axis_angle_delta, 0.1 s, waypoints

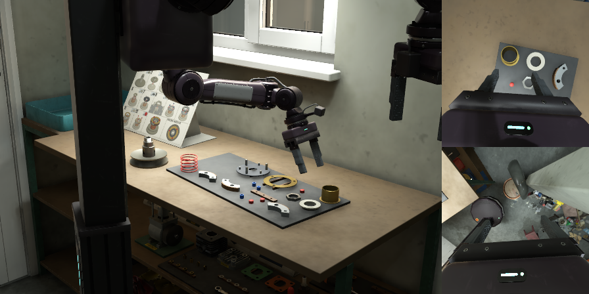R 343 -496 1227, 0 0 -100, 0 -100 0, 110. L 518 162 904, 20 -39 -90, -90 -43 -1, 71. Base. Camera -236 -1201 1466, 31 90 -31, 94 -33 0

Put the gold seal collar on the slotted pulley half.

right position: 0.0 0.0 0.0; rotation: -0.55 -0.82 0.16 0.1
left position: 3.9 -4.0 -1.3; rotation: -0.24 -0.05 -0.97 7.2
base: 0.0 0.0 0.0
